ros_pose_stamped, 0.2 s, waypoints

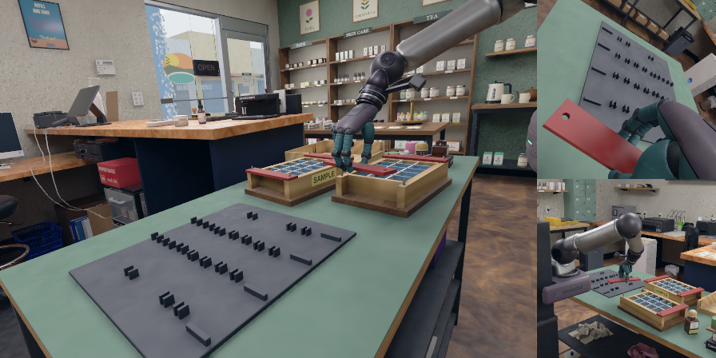R 450 -15 134, 1 0 -100, 38 92 0, 35, tips 15 22 124, 24 71 125, 6 71 125, -9 41 58, -20 38 56. Base. Camera 178 621 291, 62 -74 -26, -78 -63 -8
pose: {position: {x: 0.4499, y: -0.0153, z: 0.1337}, orientation: {x: 0.195, y: 0.981, z: -0.001, w: 0.003}}
gripper: {position: 0.0346}
thumb: {thumb_x: 0.0151, thumb_y: 0.0216, thumb_z: 0.1243}
index: {index_x: 0.0241, index_y: 0.0711, index_z: 0.1252}
middle: {middle_x: 0.0062, middle_y: 0.0712, middle_z: 0.1254}
ring: {ring_x: -0.0094, ring_y: 0.0408, ring_z: 0.0579}
little: {little_x: -0.0204, little_y: 0.0380, little_z: 0.0560}
base: {forward: 0.0000, left: 0.0000, turn_left: 0.000}

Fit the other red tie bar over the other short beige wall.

pose: {position: {x: 0.4480, y: -0.0847, z: 0.1301}, orientation: {x: 0.091, y: 0.996, z: 0.000, w: 0.003}}
gripper: {position: 0.0196}
thumb: {thumb_x: 0.0164, thumb_y: 0.0421, thumb_z: 0.1193}
index: {index_x: 0.0228, index_y: 0.0599, index_z: 0.1227}
middle: {middle_x: 0.0063, middle_y: 0.0608, middle_z: 0.1223}
ring: {ring_x: -0.0096, ring_y: 0.0404, ring_z: 0.0580}
little: {little_x: -0.0198, little_y: 0.0381, little_z: 0.0564}
base: {forward: 0.0001, left: 0.0000, turn_left: 0.000}
